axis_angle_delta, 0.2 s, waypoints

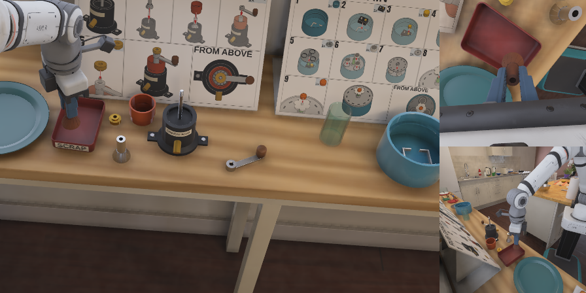R 565 -326 99, 0 0 -100, -97 -25 0, 17. Camera -305 -253 1055, 57 -28 -78, -31 -94 11

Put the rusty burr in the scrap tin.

position: 0.1 0.1 -0.3; rotation: 0.44 -0.89 -0.15 0.1; gripper: 0.0
